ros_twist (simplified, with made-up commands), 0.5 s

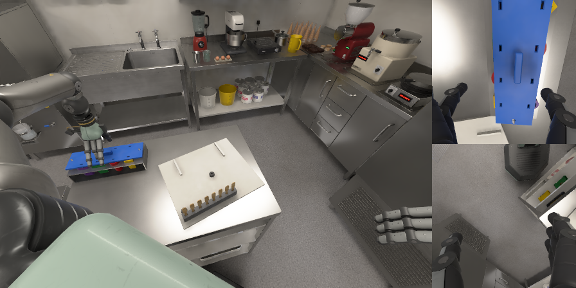R 379 -303 367, 0 0 -100, 0 100 0, 126, tips 0 -75 145, 23 74 147, 0 74 147, -23 74 147. L 376 719 156, -6 -3 -100, 83 56 -6, 115, tips 0 68 146, 23 -102 129, 0 -65 147, -23 -102 130. Base. Head 25 47. Camera 127 37 751, 61 29 -74, 43 -90 0

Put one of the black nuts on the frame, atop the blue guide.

right_twist: {linear: {x: 0.000, y: -0.001, z: 0.000}, angular: {x: 0.00, y: 0.00, z: 0.00}}
right_gripper: {position: 0.126}
right_thumb: {thumb_x: 0.000, thumb_y: 0.000, thumb_z: 0.000}
right_index: {index_x: 0.000, index_y: 0.000, index_z: 0.000}
right_middle: {middle_x: 0.000, middle_y: 0.000, middle_z: 0.000}
right_ring: {ring_x: 0.000, ring_y: 0.000, ring_z: 0.000}
left_twist: {linear: {x: -0.030, y: -0.267, z: 0.007}, angular: {x: -0.01, y: -0.04, z: -0.66}}
left_gripper: {position: 0.083}
left_thumb: {thumb_x: 0.000, thumb_y: -0.019, thumb_z: 0.001}
left_index: {index_x: 0.000, index_y: 0.000, index_z: 0.000}
left_middle: {middle_x: 0.000, middle_y: 0.034, middle_z: 0.000}
left_ring: {ring_x: 0.000, ring_y: 0.000, ring_z: 0.000}
cmd_vel: {linear: {x: 0.000, y: 0.000}, angular: {z: 0.000}}
head: {pan: 0.00, tilt: 0.00}
